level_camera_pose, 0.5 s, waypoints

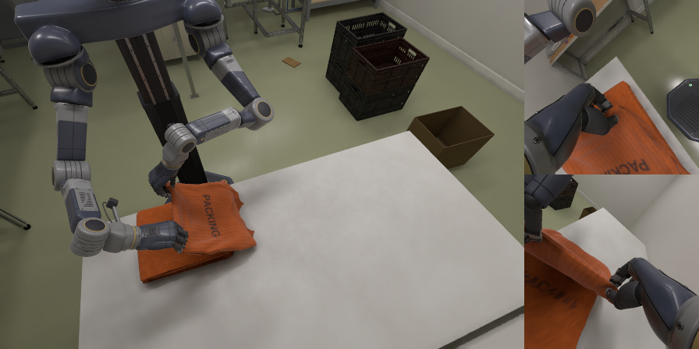R -268 743 289, 16 99 6, 93 -17 33, 1, tips 16 44 122, 18 61 126, 5 59 126, -13 52 122, -28 54 110. L -325 743 482, 9 99 4, 94 -10 34, 2, tips 16 -42 123, 16 -60 126, 4 -57 126, -13 -53 122, -28 -53 110. Base. Camera 1748, -1 81 58, 100 1 0
R433686322516599506593483533001t500500500i500500500m500500500r500500500l500500500 L419686370509599504594490534002t500500500i500500500m500500500r500500500l500500500 B500500500

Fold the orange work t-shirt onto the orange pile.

R433686322516598506593483533000t504527485i501478491m500488494 L419686371509599504594490534000t503469483i504524490m501510495r501501500
